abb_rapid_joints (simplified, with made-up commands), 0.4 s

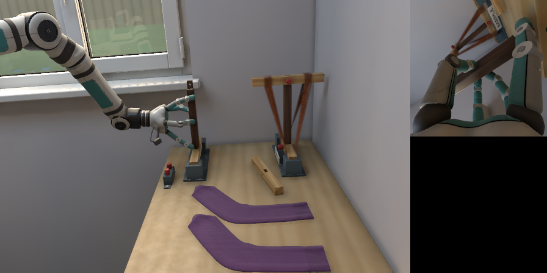R joints -44 77 71 -117 67 63, 735 368 180, 97 -20 -11, 20 98 0, 24, tips 0 -20 144, 94 -30 144, 12 15 146, -14 15 145, -89 -29 145. Torso joints 869. Base. Camera 550 -817 563, 18 92 -35, 97 -22 -8
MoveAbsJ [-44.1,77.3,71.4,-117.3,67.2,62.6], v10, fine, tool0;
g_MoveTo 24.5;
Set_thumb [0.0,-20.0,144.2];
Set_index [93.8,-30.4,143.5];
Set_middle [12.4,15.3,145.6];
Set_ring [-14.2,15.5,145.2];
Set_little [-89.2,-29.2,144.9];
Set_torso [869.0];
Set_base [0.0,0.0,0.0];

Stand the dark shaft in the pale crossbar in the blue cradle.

MoveAbsJ [-44.0,78.7,70.1,-117.4,67.1,63.3], v30, fine, tool0;
g_MoveTo 9.8;
Set_thumb [-1.0,8.6,122.5];
Set_index [93.7,-30.3,143.6];
Set_middle [7.3,-6.7,132.6];
Set_ring [-5.2,-5.5,132.1];
Set_little [-89.9,-29.7,144.2];
Set_base [0.0,-0.1,0.0];
